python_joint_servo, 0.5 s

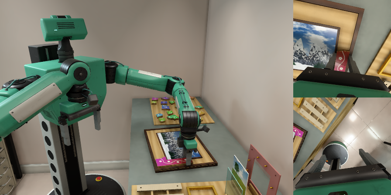R joints 85 49 -58 123 -77 115 -104, 448 -226 292, 0 -1 -100, 0 -100 1, 110. L joints 76 34 -86 88 78 -85 99, 640 171 32, 0 0 -100, 71 -70 0, 38. Torso joints 558. Base. Camera 981 -581 638, -57 75 -35, 80 60 -1
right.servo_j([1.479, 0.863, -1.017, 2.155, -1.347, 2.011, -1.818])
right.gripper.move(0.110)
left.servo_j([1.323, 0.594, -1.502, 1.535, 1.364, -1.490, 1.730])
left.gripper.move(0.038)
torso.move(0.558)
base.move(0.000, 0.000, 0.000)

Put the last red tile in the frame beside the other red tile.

left.servo_j([1.322, 0.596, -1.502, 1.535, 1.364, -1.489, 1.729])
left.gripper.move(0.051)
